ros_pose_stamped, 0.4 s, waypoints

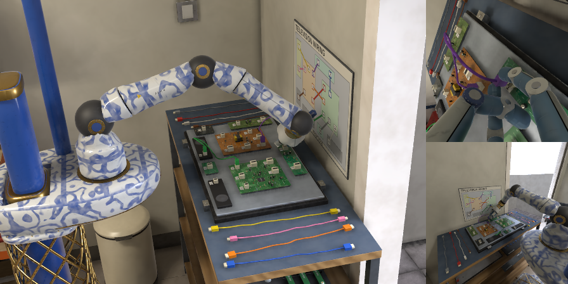R 664 93 81, 7 78 -62, 1 -62 -78, 21, tips 0 28 102, 13 4 150, -13 4 149. Base. Camera 118 -1570 1053, 15 86 -49, 98 -21 -6
pose: {position: {x: 0.6641, y: 0.0926, z: 0.0807}, orientation: {x: -0.900, y: 0.011, z: -0.032, w: 0.435}}
gripper: {position: 0.0208}
thumb: {thumb_x: 0.0000, thumb_y: 0.0282, thumb_z: 0.1022}
index: {index_x: 0.0126, index_y: 0.0038, index_z: 0.1497}
middle: {middle_x: -0.0134, middle_y: 0.0035, middle_z: 0.1494}
base: {forward: 0.0000, left: 0.0000, turn_left: 0.000}

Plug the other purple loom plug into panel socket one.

pose: {position: {x: 0.6627, y: 0.0937, z: 0.0762}, orientation: {x: -0.900, y: 0.011, z: -0.032, w: 0.435}}
gripper: {position: 0.0055}
thumb: {thumb_x: 0.0000, thumb_y: 0.0281, thumb_z: 0.1022}
index: {index_x: 0.0001, index_y: 0.0022, index_z: 0.1448}
middle: {middle_x: -0.0003, middle_y: 0.0013, middle_z: 0.1442}
